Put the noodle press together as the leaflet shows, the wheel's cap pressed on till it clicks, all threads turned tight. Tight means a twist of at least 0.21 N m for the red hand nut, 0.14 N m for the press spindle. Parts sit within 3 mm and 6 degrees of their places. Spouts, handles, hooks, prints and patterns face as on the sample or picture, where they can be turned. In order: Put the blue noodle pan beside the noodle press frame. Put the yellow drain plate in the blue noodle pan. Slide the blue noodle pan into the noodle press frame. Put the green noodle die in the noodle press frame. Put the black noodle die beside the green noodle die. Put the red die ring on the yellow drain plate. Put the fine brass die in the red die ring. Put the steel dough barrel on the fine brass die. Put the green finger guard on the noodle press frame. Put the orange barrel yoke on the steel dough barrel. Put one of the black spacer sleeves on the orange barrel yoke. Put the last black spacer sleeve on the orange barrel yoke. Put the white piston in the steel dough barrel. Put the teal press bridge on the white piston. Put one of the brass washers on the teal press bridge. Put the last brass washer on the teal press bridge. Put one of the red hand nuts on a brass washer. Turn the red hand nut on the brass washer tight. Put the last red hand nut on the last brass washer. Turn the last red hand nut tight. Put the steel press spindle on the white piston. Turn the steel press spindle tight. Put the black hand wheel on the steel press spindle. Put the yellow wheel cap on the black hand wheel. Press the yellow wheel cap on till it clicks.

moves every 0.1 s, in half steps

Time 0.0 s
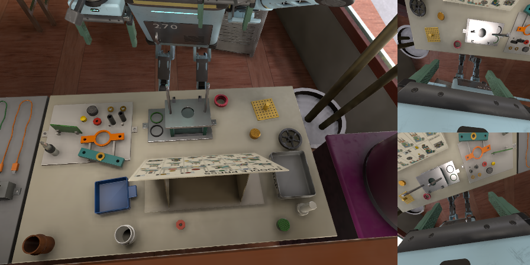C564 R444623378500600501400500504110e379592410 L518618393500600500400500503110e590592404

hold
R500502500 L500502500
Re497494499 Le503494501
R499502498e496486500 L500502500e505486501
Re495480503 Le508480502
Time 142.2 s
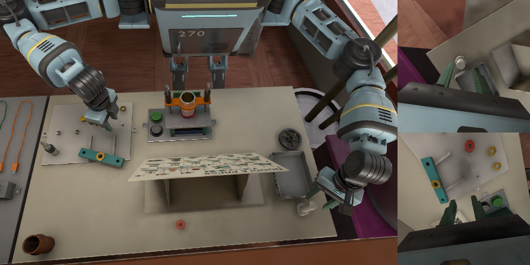C564 R431685351500600501524499597035e373623400 L595687286485597479420501560045e614629374

L502510492501494502500
L502510496
hold
L500502500
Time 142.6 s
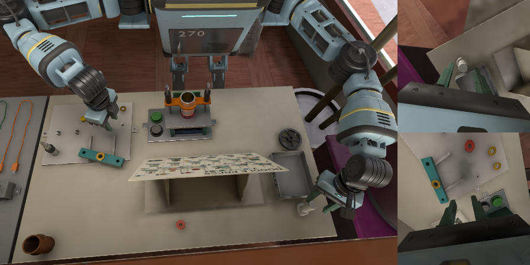C564 R431685351500600501524499597035e373623400 L595689285485597479418500557045e612630373

hold
hold
hold
L500510500
L500522500
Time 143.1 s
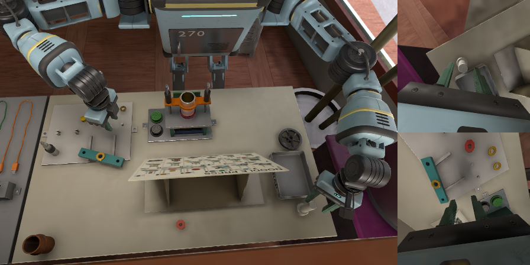C564 R431685351500600501524499597035e373623400 L595691285485597479418500557045e612630373

L500532500
L500536500
L500532500
L500524500
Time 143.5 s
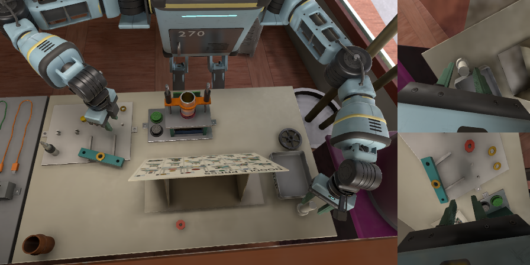C564 R431685351500600501524499597035e373623399 L595698285485597479418500558045e611634373

L500512500
hold
hold
L501500502500500500460
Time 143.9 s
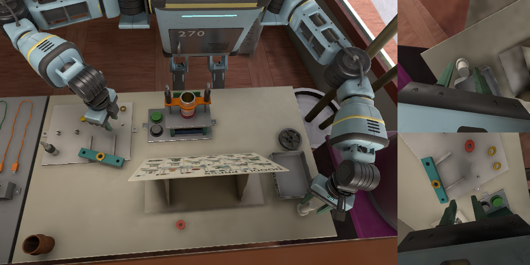C564 R431685351500600501524499597035e373623400 L595699285485597479418500558044e611635373

L501500502500500500460
L502500499500500500463
hold
hold
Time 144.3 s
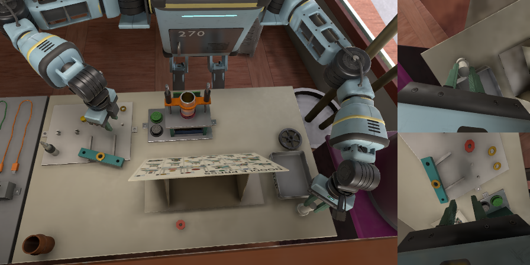C564 R431685351500600501524499597035e373623400 L595699285485597479418500558024e611635373

hold
L500492500e502488499
L500480500
L497458499
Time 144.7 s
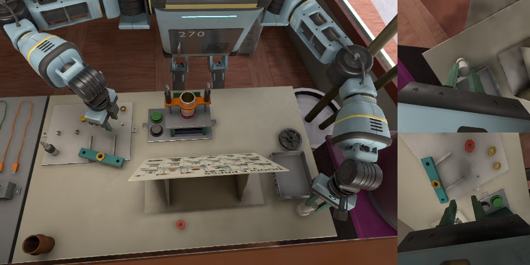C564 R431685351500600501524499597035e373624399 L596696285485597479418500557024e611633373

L495438499
L491416501
L488402503
L483396503e497446502
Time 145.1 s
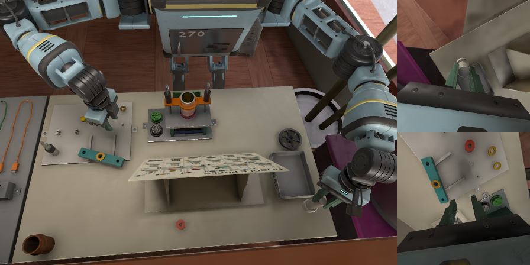C564 R431685351500600501524499597035e373624400 L593677285485596479418500558024e612625374

L482394506e493440504
L477396509
L473398513
L468402516
